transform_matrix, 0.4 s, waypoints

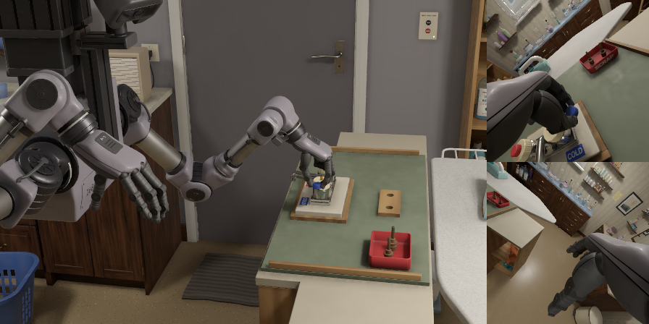R 305 -370 417, 0 0 -100, 100 0 0, 96, tips 15 -12 123, 26 105 124, 5 106 125, -16 106 122, -40 102 103. L 533 372 128, 3 1 -100, -100 2 -3, 16, tips 15 -28 124, 22 -61 126, 5 -58 126, -12 -41 58, -27 -39 53. Base. Camera 728 -1313 927, -21 89 -40, 98 21 -4
right matrix: 0.000 1.000 0.001 0.305 1.000 0.000 0.000 -0.370 0.000 0.001 -1.000 0.417; gripper: 0.096; thumb: 0.015 -0.012 0.123; index: 0.026 0.105 0.124; middle: 0.005 0.106 0.125; ring: -0.016 0.106 0.122; little: -0.040 0.102 0.103
left matrix: -0.021 -0.999 0.030 0.533 -1.000 0.021 0.007 0.372 -0.008 -0.030 -1.000 0.128; gripper: 0.016; thumb: 0.015 -0.028 0.124; index: 0.022 -0.061 0.126; middle: 0.005 -0.058 0.126; ring: -0.012 -0.041 0.058; little: -0.027 -0.039 0.053
base: 0.000 0.000 0.000

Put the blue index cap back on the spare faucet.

right matrix: 0.000 1.000 0.000 0.305 1.000 0.000 0.000 -0.370 0.000 0.000 -1.000 0.416
left matrix: -0.021 -0.999 0.030 0.534 -1.000 0.021 0.005 0.436 -0.006 -0.030 -1.000 0.138; gripper: 0.001; thumb: 0.016 -0.046 0.119; index: 0.021 -0.052 0.123; middle: 0.005 -0.049 0.122; ring: -0.012 -0.042 0.056; little: -0.027 -0.039 0.052
